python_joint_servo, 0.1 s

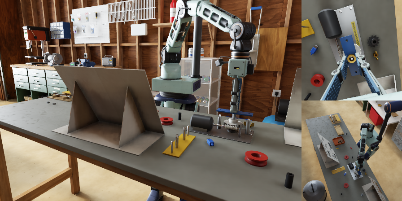R joints -34 45 20 76 -16 62 -29, 444 426 109, 0 0 -100, -100 10 0, 25. Torso joints 366. Base. Camera 1291 471 322, -87 -43 -24, -44 90 0
arm.servo_j([-0.588, 0.782, 0.348, 1.323, -0.275, 1.084, -0.500])
arm.gripper.move(0.025)
torso.move(0.366)
base.move(0.000, 0.000, 0.000)

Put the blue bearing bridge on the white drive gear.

arm.servo_j([-0.587, 0.783, 0.347, 1.329, -0.277, 1.074, -0.499])
arm.gripper.move(0.000)
